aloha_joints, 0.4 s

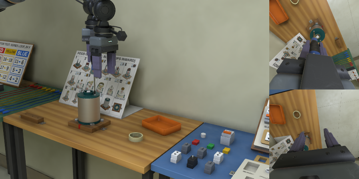R joints 111 58 -108 127 -83 8 46, 384 -274 289, 1 0 -100, -93 -37 -1, 62. L joints 119 -6 -118 89 -59 30 71, 447 -72 299, -1 0 -100, -91 42 1, 30. Torso joints 496. Base. Camera -109 -1184 514, 54 80 -27, 83 -56 1
[2.073, -0.100, -2.057, 1.560, -1.028, 0.516, 1.240, 0.32, 1.942, 1.014, -1.894, 2.224, -1.443, 0.147, 0.807, 0.66, 0.496, 0.000, 0.000, 0.000]

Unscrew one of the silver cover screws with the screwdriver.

[2.092, -0.116, -2.095, 1.573, -0.977, 0.521, 1.032, 0.01, 1.945, 1.014, -1.892, 2.226, -1.445, 0.150, 0.808, 0.66, 0.495, 0.000, 0.000, 0.000]
